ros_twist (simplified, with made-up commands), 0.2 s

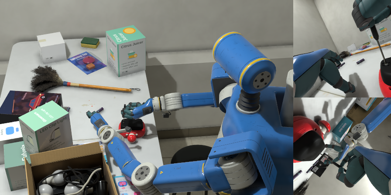R 524 -308 137, 87 -47 -17, 47 88 -1, 0, tips 17 36 107, 19 54 108, 7 44 64. L 634 -289 50, 21 -62 -76, -65 49 -58, 85, tips 15 3 124, 21 -97 125, 4 -97 125. Base. Camera 262 1217 1363, 8 -79 -60, -99 -11 0

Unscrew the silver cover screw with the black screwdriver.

right_twist: {linear: {x: -0.001, y: 0.002, z: -0.001}, angular: {x: 0.00, y: -0.01, z: 0.69}}
right_gripper: {position: 0.000}
right_thumb: {thumb_x: 0.000, thumb_y: 0.000, thumb_z: 0.000}
right_index: {index_x: 0.000, index_y: 0.000, index_z: 0.000}
right_middle: {middle_x: 0.000, middle_y: 0.005, middle_z: -0.007}
left_twist: {linear: {x: 0.000, y: 0.000, z: 0.000}, angular: {x: 0.00, y: 0.00, z: 0.00}}
left_gripper: {position: 0.085}
left_thumb: {thumb_x: 0.000, thumb_y: 0.000, thumb_z: 0.000}
left_index: {index_x: 0.000, index_y: 0.000, index_z: 0.000}
left_middle: {middle_x: 0.000, middle_y: 0.000, middle_z: 0.000}
cmd_vel: {linear: {x: 0.000, y: 0.000}, angular: {z: 0.00}}
